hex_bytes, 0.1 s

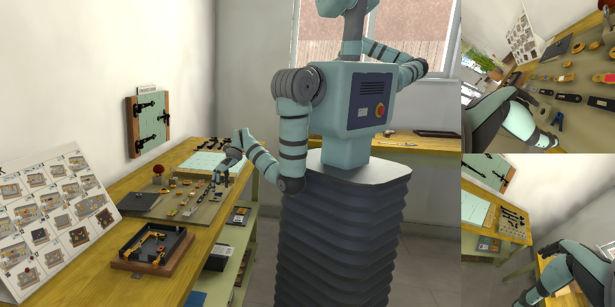R 497 63 1627, 0 100 -1, -60 0 80, 81, tips 13 -10 103, 18 89 104, 3 90 105. L -28 440 1123, -4 100 -6, 62 7 78, 41, tips 13 -4 105, 12 -77 105, 5 -37 62. Base. Camera 478, 1 27 96, 100 -2 0

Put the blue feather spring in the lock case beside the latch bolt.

800800800800800800000800800800800800800800800800800800800800800800A868007BB7F27FF8357FC800800800800800800
